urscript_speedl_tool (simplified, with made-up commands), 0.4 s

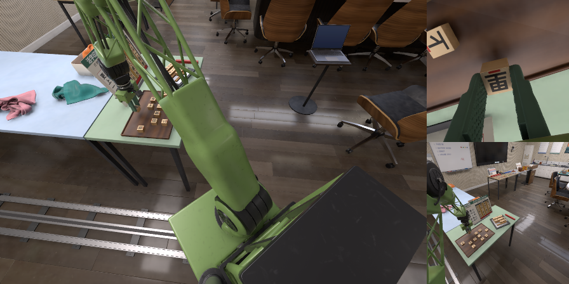R -408 622 648, 0 100 0, -20 0 -98, 27. Base. Camera 669, 0 82 57, 100 0 0

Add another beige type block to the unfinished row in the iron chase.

speedl(in_tool([0.042, -0.177, -0.043, 0.00, 0.00, 0.98]), a=5)
rq_move(203)
set_base([0.000, 0.000, 0.000])
